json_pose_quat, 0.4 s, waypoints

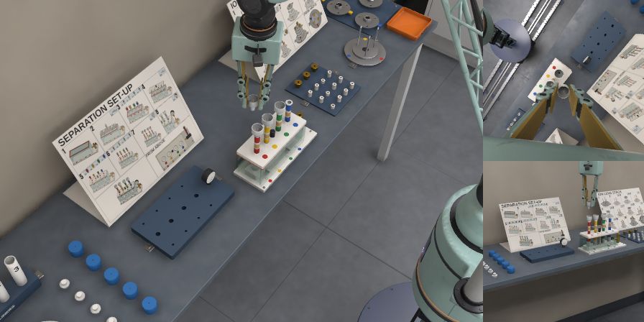R 701 100 288, 1 2 -100, 88 48 2, 29. Camera 30 1064 1492, 37 -50 -78, -80 -60 1
{"arm": {"position": [0.701, 0.100, 0.288], "rotation": [0.001, -0.508, -0.861, -0.013], "gripper": 0.029}}

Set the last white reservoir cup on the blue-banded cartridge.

{"arm": {"position": [0.670, -0.024, 0.269], "rotation": [-0.002, -0.503, -0.864, -0.003], "gripper": 0.028}}
